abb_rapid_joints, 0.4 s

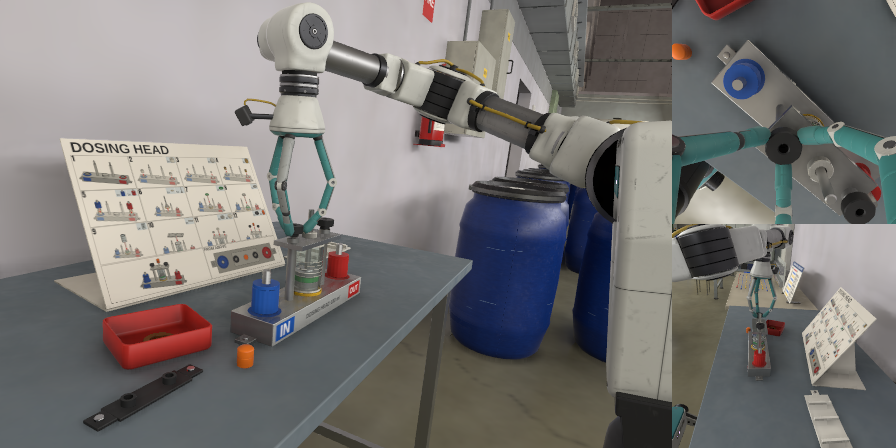R joints 116 23 -93 88 -74 98 -40, 523 -3 161, 0 -5 -100, 27 -96 5, 26, tips 0 -20 199, 16 10 199, -17 9 199. Torso joints 256. Base. Camera 113 584 308, 48 -85 -19, -86 -51 9
MoveAbsJ [116.1,22.7,-92.5,87.7,-74.0,98.3,-40.5], vmax, fine, tool0;
g_MoveTo 25.7;
Set_thumb [0.0,-19.7,198.8];
Set_index [16.4,10.1,199.3];
Set_middle [-16.5,9.1,199.2];
Set_torso [255.6];
Set_base [0.0,0.0,0.0];

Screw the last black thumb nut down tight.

MoveAbsJ [119.7,22.6,-97.8,87.9,-70.7,94.7,18.7], vmax, fine, tool0;
g_MoveTo 10.8;
Set_thumb [0.0,-6.9,194.9];
Set_index [0.8,0.6,193.3];
Set_middle [-0.2,-1.0,192.3];
Set_torso [257.0];
Set_base [0.0,-0.2,0.0];
